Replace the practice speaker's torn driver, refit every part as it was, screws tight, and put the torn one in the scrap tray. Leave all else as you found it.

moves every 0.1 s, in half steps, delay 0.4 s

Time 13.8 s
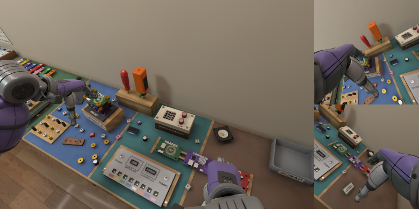C547 R522615284500600500531500595096t515488623i521606624m504606625r487607622e535622216 L432601345500600500470500405096t515512623i521394624m504394625r487393622e379596283

hold
B501502499
B504507495
B508514490
B512520485
B515526481
B518530478
B519532476
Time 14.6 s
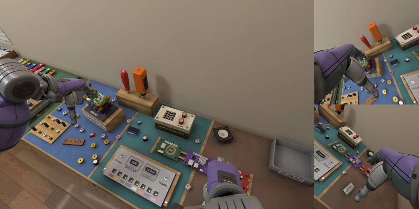C547 R521615285500600500532500595096t515488623i521606624m504606625r487607622e533622217 L433600348500600500468500405096t515512623i521394624m504394625r487393622e378596286

B520532476
B520533476
B519531477
B517528479
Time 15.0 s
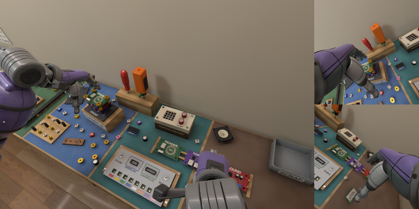C547 R517615292500600500538500592096t515488623i521606624m504606625r487607622e524622223 L432601361500600500462500407096t515512623i521394624m504394625r487393622e374596302

B514523482
B510517487
B506511492
hold
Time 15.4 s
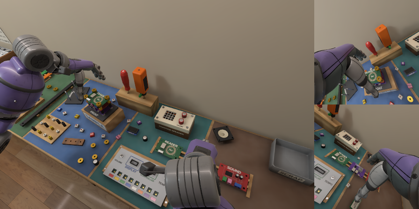C547 R513615300500600500545500590096t515488623i521606624m504606625r487607622e515622231 L433601374500600500456500410096t515512623i521394624m504394625r487393622e371596320

hold
hold
hold
hold
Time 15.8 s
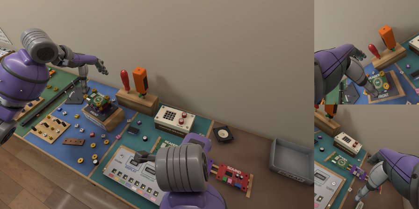C547 R511615303500600499547500588096t515488623i521606624m504606625r487607622e512622234 L434601380500600500453500412096t515512623i521394624m504394625r487393622e370596327

hold
Ri499500500m500493500r500499500
Ri497500500m500467494r500480501
Ri495500500m501444473r501448487
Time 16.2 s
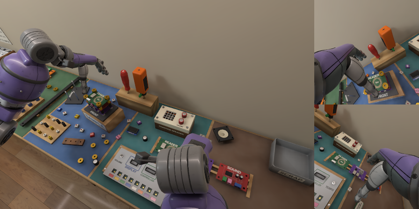C547 R512615303500600500547500588096t515488623i521606624m504606625r487607622e512622234 L434601379500600500453500412096t515512623i521394624m504394625r487393622e370596327

Ri495500500m502449457r502437457
Rm501472460r502458447
Rm501492478r502485460
Rm501498493r501498486
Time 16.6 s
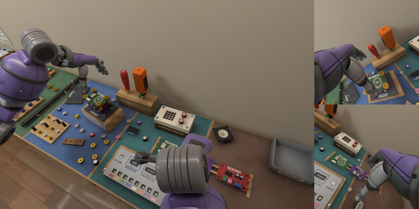C547 R512615303500600500547500588086t515488623i518605624m505572618r488583622e512622234 L434601379500600500453500412096t515512623i521394624m504394625r487393622e370596327

Rm500499494r500500494
hold
Rm500500497 Lt501500500i500499500
Lt520488503i501493497m500496500r500499500
